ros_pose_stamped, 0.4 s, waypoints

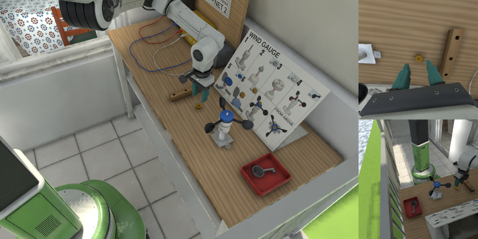R 632 -170 77, 0 0 -100, 10 99 0, 42. Base. Camera 8 -614 842, 47 42 -77, 67 -74 0
pose: {position: {x: 0.6321, y: -0.1697, z: 0.0772}, orientation: {x: 0.053, y: 0.999, z: 0.000, w: 0.000}}
gripper: {position: 0.0424}
base: {forward: 0.0000, left: 0.0000, turn_left: 0.000}

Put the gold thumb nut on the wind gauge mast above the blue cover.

pose: {position: {x: 0.6326, y: -0.1690, z: 0.0151}, orientation: {x: 0.048, y: 0.999, z: 0.000, w: 0.000}}
base: {forward: 0.0001, left: -0.0001, turn_left: 0.000}
